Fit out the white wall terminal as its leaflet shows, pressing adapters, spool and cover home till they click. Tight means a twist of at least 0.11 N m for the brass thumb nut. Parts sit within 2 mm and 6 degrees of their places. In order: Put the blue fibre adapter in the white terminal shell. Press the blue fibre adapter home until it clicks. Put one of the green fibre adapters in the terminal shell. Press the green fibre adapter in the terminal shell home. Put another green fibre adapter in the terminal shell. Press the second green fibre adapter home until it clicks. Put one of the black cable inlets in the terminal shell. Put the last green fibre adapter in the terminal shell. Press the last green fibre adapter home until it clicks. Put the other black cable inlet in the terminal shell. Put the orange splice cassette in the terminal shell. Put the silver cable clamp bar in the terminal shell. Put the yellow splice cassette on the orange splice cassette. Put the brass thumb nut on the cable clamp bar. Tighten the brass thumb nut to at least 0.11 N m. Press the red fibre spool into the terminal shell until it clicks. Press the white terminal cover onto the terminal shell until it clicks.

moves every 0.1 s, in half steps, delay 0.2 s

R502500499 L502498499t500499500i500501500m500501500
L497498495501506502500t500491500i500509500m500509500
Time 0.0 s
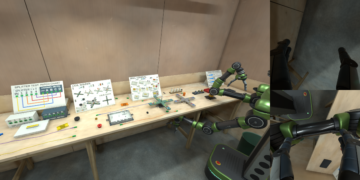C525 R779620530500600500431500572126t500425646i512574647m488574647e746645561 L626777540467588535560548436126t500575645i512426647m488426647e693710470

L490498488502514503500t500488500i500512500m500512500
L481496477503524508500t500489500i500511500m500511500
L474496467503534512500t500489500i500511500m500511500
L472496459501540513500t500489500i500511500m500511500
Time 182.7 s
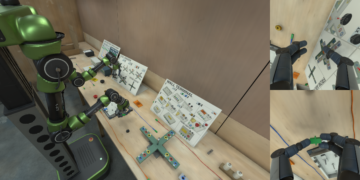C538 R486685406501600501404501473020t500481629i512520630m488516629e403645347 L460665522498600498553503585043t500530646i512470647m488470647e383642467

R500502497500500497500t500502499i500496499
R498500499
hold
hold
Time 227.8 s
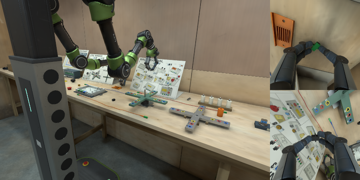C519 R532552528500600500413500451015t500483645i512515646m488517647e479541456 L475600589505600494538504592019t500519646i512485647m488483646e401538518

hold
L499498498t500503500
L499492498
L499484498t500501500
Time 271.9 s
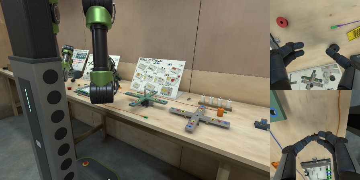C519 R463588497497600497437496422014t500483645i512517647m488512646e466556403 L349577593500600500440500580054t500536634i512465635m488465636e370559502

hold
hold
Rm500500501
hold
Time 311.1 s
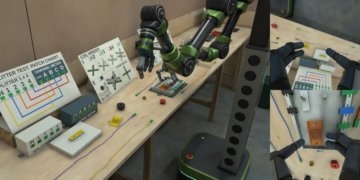C529 R551684618487599510583516446051t500465632i512534633m488534633e639644657 L512614492500600500465500406054t500536634i512465635m488465636e560624545

R503470501
R503488501
hold
hold
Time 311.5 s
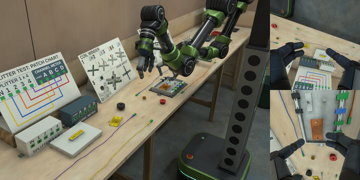C529 R551678618487599510583516446051t500465632i512534633m488534633e639644657 L512614492500600500465500406054t500536634i512465635m488465636e560624545

hold
Rt500498502i500502502m500502502
Rt500488509i500510508m500510508
Rt500474514i500524513m500524513
Rt500466511i500531511m500531511
Rt500473504i500527505m500527505
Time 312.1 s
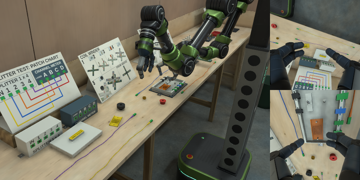C529 R551678618487599510583516446066t500458638i512541639m488541639e639643656 L512614492500600500465500406054t500536634i512465635m488465636e560624546

hold
Ri500506499m500507499
Rt500498500m500502500
Ri500501500
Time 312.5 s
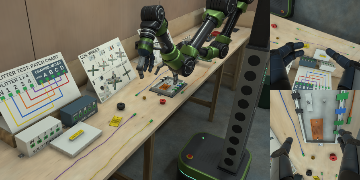C529 R551678618487599510583516446126t500426645i512573647m488573647e638643656 L512614492500600500465500406054t500536634i512465635m488465636e560624546

R506498516500502500500t500509500i500492500m500491500
R512494540499508498500t500512500i500488500m500488500
R520492573496518498500t500511500i500489500m500489500
R528490604496524498500t500511499i500489499m500490499
R535492625496530498500t500511500i500489500m500489500
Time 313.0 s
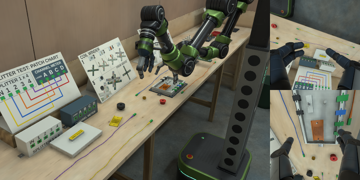C529 R552677620487599510582516445116t500433646i512566647m488566647e639644658 L512614492500600500465500406054t500536634i512465635m488465636e560624546

R539492635496532498500t500511500i500489500m500489500
R540492639496532498500t500512500i500488500m500488500
R540494639496532498500t500512500i500488500m500489500
R540496639496532498500t500512500i500488500m500488500
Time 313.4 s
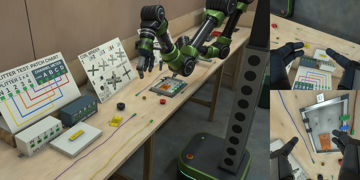C529 R557676641490599509571513431086t500448646i512551647m488551647e646649669 L513614492500600500465500406054t500536634i512465635m488465636e560624545

R540496637496532498500t500512500i500488500m500488500
R540496637496534498500t500512500i500488500m500488500
R541496638496534498500t500512500i500488500m500488500
R541498638496532498500t500512500i500488500m500488500
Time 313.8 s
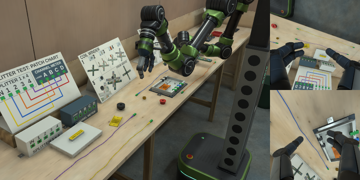C529 R562675661493599507559510420060t500461646i512538647m488539647e652651675 L512614492500600500465500406054t500536634i512465635m488465636e560624545

R541498638497532499500i500492500
R541498638497532499500t500504499i500497499m500496499
R541498638497532499500t500503500i500497500m500497500
R541498638497532499500t500502500i500498500m500498500
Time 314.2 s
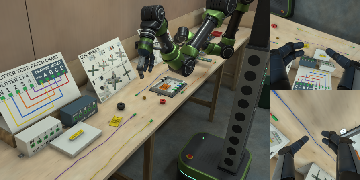C529 R569675687495600505541507409031t500475646i512524647m488524647e659653682 L512614492500600500465500406054t500536634i512465635m488465636e560624545

R543498637497532499500t500505498i500496499m500496499
R543496637497534499500t500501500i500499500m500499500
R541496638499534498500t500504499i500497499m500497499
R541496638499532498500t500499501i500499501m500499501
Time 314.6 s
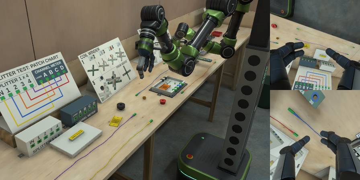C529 R576675710496600503524504403025t500479645i512521646m488521646e661653685 L512614492500600500465500406054t500536634i512465635m488465636e560624545

R542498640499532498500t500501500i500498500m500498500
R544498639497532499500t500499501i500500501m500500501
R544498639497532499500
R541496638498532501500
